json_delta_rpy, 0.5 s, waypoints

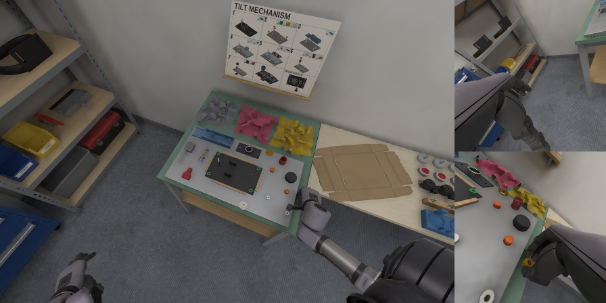R 227 -446 799, 1 -2 -100, 54 -84 2, 16, tips 15 32 123, 22 62 125, 5 64 125, -11 40 61, -27 38 55. L 455 338 888, 0 0 -100, -100 0 0, 96, tips 15 12 123, 26 -105 124, 5 -106 125, -16 -106 122, -40 -102 103. Base. Head -36 60. Camera 214 -39 1668, 41 -29 -87, -58 -81 0

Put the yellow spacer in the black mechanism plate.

{"right": {"position": {"x": 101.7, "y": 55.9, "z": 33.2}, "rotation": {"roll": 0.0, "pitch": 0.0, "yaw": 16.3}, "grip": 0.01, "thumb": {"thumb_x": 0.2, "thumb_y": 6.9, "thumb_z": -2.1}, "index": {"index_x": 0.2, "index_y": -3.1, "index_z": -0.7}, "middle": {"middle_x": 0.0, "middle_y": -4.3, "middle_z": -1.4}, "ring": {"ring_x": 0.0, "ring_y": 0.5, "ring_z": -2.7}, "little": {"little_x": 0.0, "little_y": 1.1, "little_z": -2.3}}, "left": {"position": {"x": 0.3, "y": 0.5, "z": 0.1}}, "base": {"forward": 0.2, "left": 0.5, "turn_left": 0.0}, "head": {"pan": 0.1, "tilt": 0.0}}
